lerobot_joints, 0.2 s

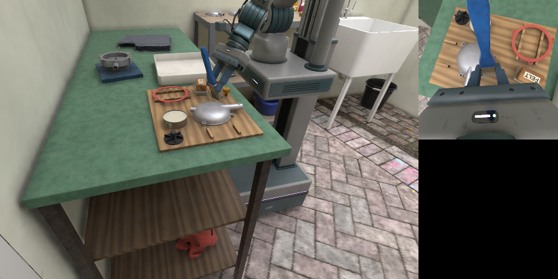R joints -93 24 -50 144 -6 -13 35, 382 273 901, 55 23 -80, 39 -92 1, 31. Torso joints 495. Base. Camera 578 917 1195, -22 -77 -60, -97 25 3
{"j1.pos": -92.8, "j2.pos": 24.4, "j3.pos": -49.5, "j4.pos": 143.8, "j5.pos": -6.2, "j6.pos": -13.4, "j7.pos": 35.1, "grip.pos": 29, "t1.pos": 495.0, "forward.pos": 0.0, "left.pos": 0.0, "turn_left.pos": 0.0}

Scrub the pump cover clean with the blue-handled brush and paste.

{"j1.pos": -92.2, "j2.pos": 24.5, "j3.pos": -48.8, "j4.pos": 141.6, "j5.pos": -6.2, "j6.pos": -11.5, "j7.pos": 35.2, "grip.pos": 20, "t1.pos": 495.0, "forward.pos": 0.0, "left.pos": 0.0, "turn_left.pos": 0.0}
